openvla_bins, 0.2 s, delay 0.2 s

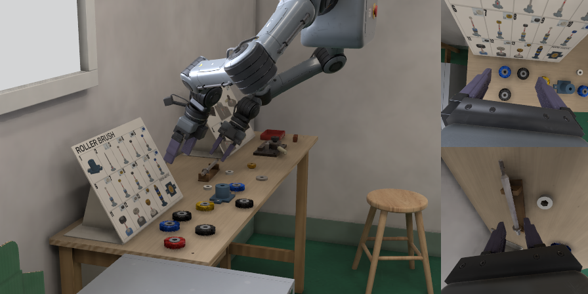R -10 30 2408, -54 84 0, 83 54 -9, 39. L -121 19 1867, -40 83 40, 42 -22 88, 94. Base. Camera 709, 0 -97 -25

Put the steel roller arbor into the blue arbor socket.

122 138 128 128 128 128 65 128 128 128 128 128 128 255 128 128 128
